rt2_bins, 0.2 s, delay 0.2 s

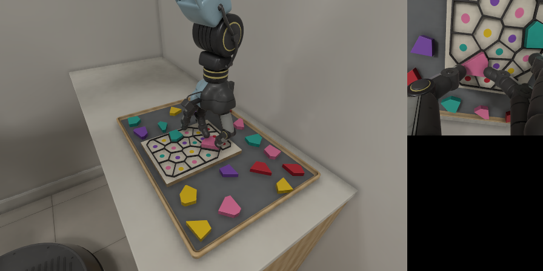R 758 -28 61, 0 0 -100, -23 97 0, 29, tips 0 -28 176, 30 97 175, 0 25 178, -30 99 175. Camera 509 -448 444, 37 70 -62, 89 -45 2

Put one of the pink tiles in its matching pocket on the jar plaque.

0 128 128 127 128 128 128 231 128 127 129 128 128 128 128 129 129 128 128 128
